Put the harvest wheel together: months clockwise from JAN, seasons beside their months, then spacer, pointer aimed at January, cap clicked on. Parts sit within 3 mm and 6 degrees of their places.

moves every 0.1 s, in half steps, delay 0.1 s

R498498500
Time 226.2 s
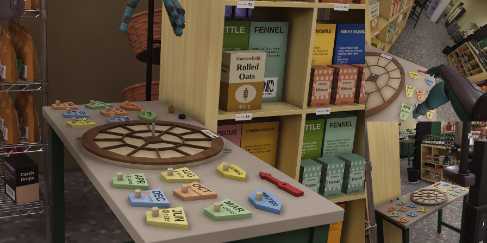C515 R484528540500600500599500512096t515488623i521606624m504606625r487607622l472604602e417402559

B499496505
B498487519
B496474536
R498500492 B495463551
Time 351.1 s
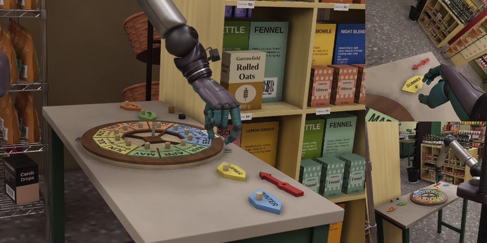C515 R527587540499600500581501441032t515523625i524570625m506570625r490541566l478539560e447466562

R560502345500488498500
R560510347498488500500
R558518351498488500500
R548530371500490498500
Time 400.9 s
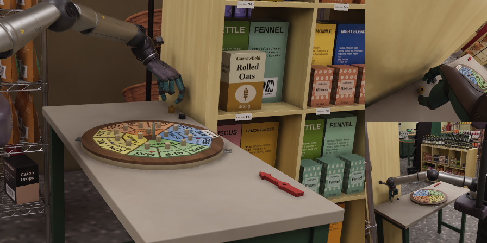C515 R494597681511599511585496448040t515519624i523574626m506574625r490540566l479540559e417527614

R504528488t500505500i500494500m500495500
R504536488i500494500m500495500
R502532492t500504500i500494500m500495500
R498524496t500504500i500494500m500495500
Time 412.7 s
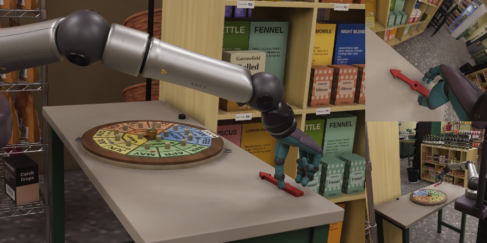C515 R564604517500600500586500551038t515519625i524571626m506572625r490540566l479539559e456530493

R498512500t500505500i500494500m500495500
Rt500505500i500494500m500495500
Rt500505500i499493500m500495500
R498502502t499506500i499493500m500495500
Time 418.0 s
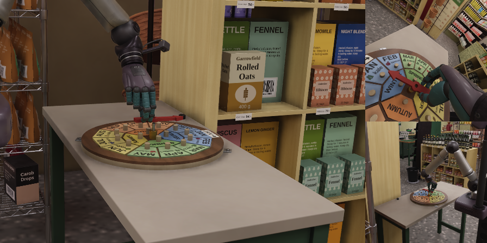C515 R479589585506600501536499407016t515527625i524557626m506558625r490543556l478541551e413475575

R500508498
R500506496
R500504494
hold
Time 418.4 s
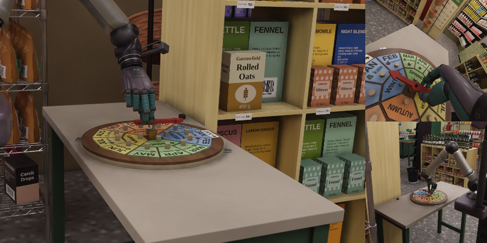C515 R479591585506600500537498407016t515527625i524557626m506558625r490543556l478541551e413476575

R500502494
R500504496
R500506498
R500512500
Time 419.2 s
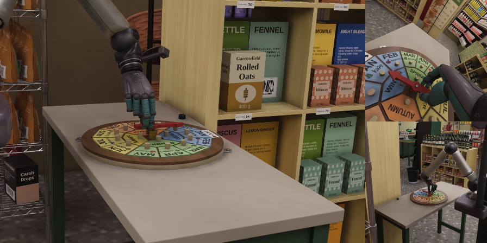C515 R480594585506600500536498407016t515527625i523557626m506558625r490543556l478541551e414477577

R498506498
hold
hold
hold
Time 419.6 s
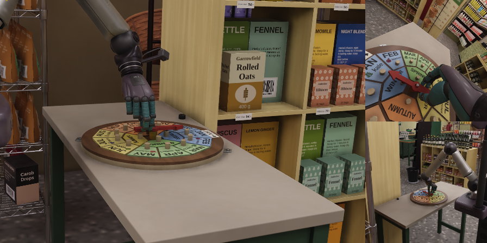C515 R480595585506600500536498407016t515527625i523557626m506558625r490543556l478541551e415478578

R500500498t501511497i499493497m500496498
Rt500504499i500498499m500499499
Rt500499500i500501500m500501500
R500496498t500497500i500503500m500503500
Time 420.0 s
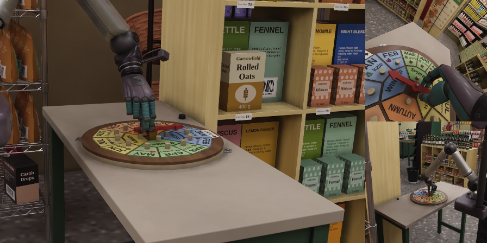C515 R480595585506600500536498407017t514526625i524558626m506559625r490543556l478541551e415478578

R498488498t500495500i500505500m500505500
R500480500t501486499i500519499m500517500r500498504l500499502
R504466514500496500500t501490499i500519499m500517500r500499503l500498505
R510456536500492500500t501495499i500514499m500512500r500498507l500499504
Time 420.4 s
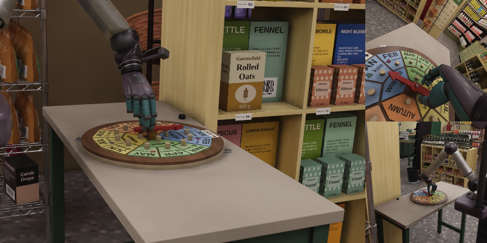C515 R480593586506600500537498407044t515515625i524574626m506573625r490542558l478540553e414477577

R523462576502484498500t500501500i500504500r500499504
R535474612502478498500l500500502
R544488639502472498500r500500502
R548494653504470498500
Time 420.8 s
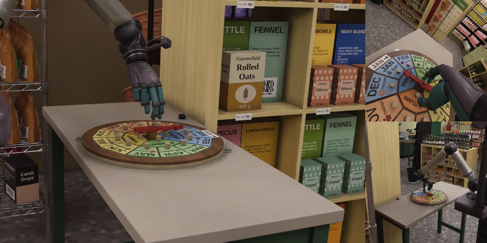C515 R484588598507600501545498411047t515515625i524578625m506577625r490541562l478540556e414478578

R548498659504468496500r500500502l501500502e531558556
R548498661504468496500r500500502
R548500661504468496500
R550502661504468498500r500499501l500500501
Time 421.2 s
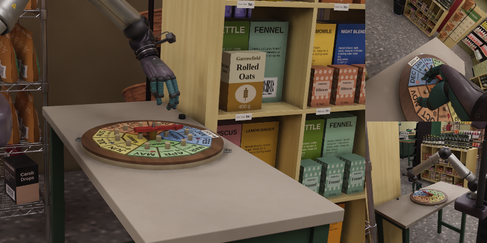C515 R492588625508600504560499420047t515516625i524578626m506577625r490541565l479540558e418487588

R550510659506468498500
R548518653506470498500l500499501
R542530632506474498500
R531538604504478498500
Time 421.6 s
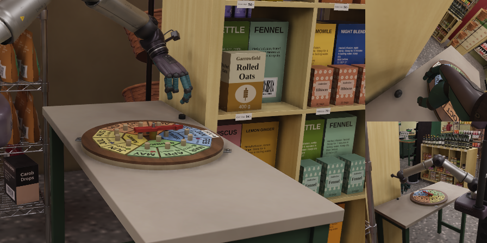C515 R500590651507599507573500431047t515516625i524578626m506577625r490540566l478539559e424502598

R521538564
R510534534502492498500
R504524512
R500516502
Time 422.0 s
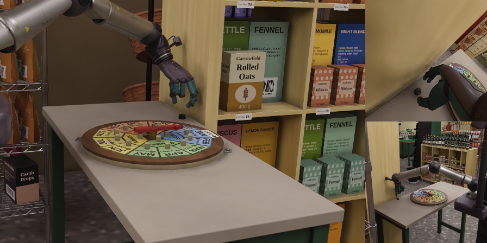C515 R504596662507599509578500437047t515516625i524578626m506577625r490540566l478539560e427516604

hold
hold
hold
hold
R500512496t500506500i500495500m500495500
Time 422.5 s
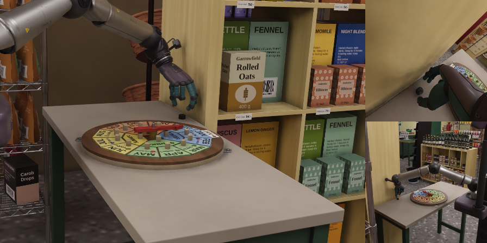C515 R504598662508599509578500438047t515516625i524578626m506577625r490540566l478539560e427517605

R500524496
R498534496i500494500m500495500
R498534496t500505500i500494500m500495500
R498532496t500505500i500494500m500495500
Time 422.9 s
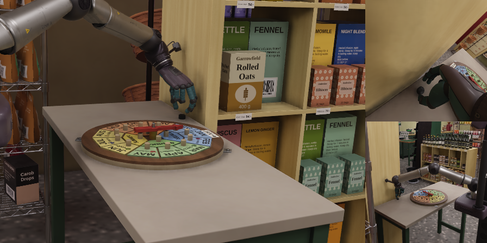C515 R504601662508599509578500438037t515521625i524573626m506573625r490540566l478539560e428519605

R500526496t500505500i500494500m500495500
R500518498t500505500i500494500m500495500
R500510498t500505500i500494500m500495500
Rt500505500i500494500m500495500
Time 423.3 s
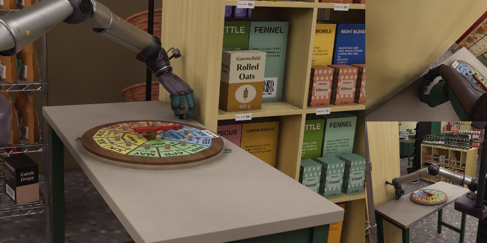C515 R504606662508599509578500438023t515527625i524564626m506566625r490540566l478539560e428522606

R498502498t500505500i500494500m500495500
Rt500500499i500499499m500495500
Rt500500499m500495500
Rt500507499i499496499m500499500
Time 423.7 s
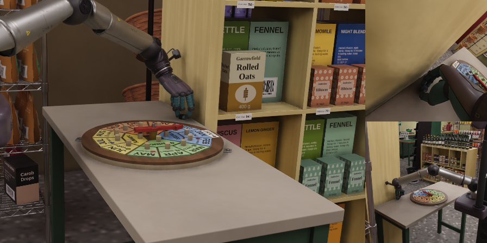C515 R504606662508599509578500438018t515528625i524561626m506561625r490540566l478539560e428522606

Rt501513497i499494499m500499499r500501498l501501498
R498496498t501516496i499492498m500497498r500500497
R498486498l501500497
R496462488i498491497m500495498r500500497l500500497
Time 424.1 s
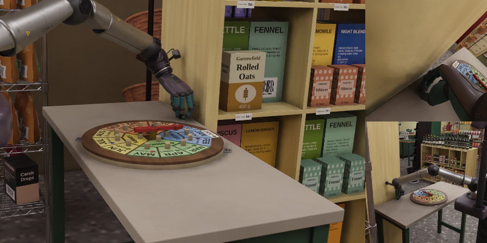C515 R504606662508599509578500438015t515531624i524560626m506561625r490540564l479540558e428522606

R492428472r500500497
R485406442r500500497l500500498e483392454
R475400406500498500500r500500497l501501498
R468418374500496500500
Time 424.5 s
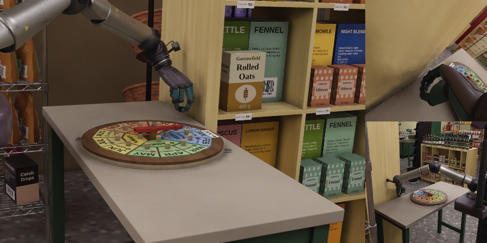C515 R503597659508599509578500438015t514531624i524560626m507561625r490540561l479540555e426512603

R460448354r500501497l500501498
R458474345
R458490341500498500500
R458496341t503513496r499501499l500501498
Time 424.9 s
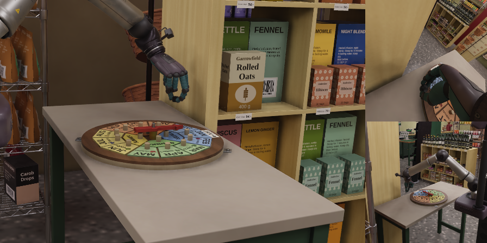C515 R498587638508599510579500439015t514531624i524560626m507561625r491541558l479541553e420490590

R458498339500496500500
R456500341e465436424
R456502343498496502500t502513497r500502499
R460504356
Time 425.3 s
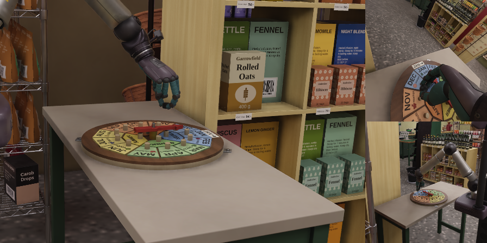C515 R491586612508599511581500441015t515531624i524560626m507561625r490541557l478542551e413477577

R467506380
R477506414
R485506450
R494506476
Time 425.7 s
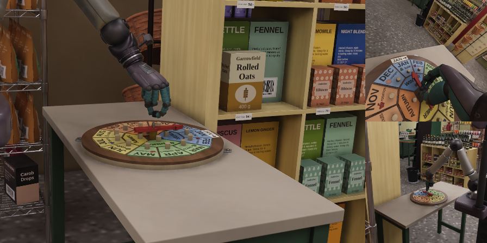C515 R486587591507599510581500442015t515530625i524560626m507561625r490543556l478542551e408470568

hold
hold
hold
hold
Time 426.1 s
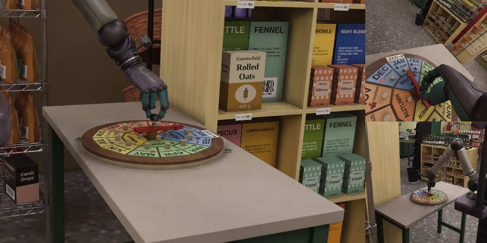C515 R485588589507599510581500442015t515530625i524560626m507561625r490543556l478542551e408470568

hold
R498504498502500498500
R498508496504500496500
R496510496
R498510496
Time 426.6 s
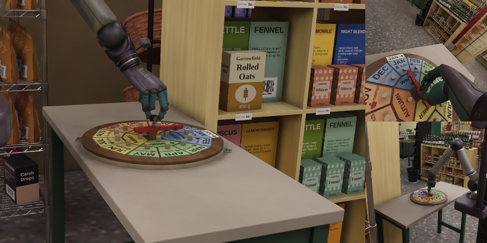C515 R485589589509599511581499442015t515530625i524560626m507561625r490543556l478542551e408470569

R500510498
R500512498
R500510498t503513496i498490497m499496499
R498510498
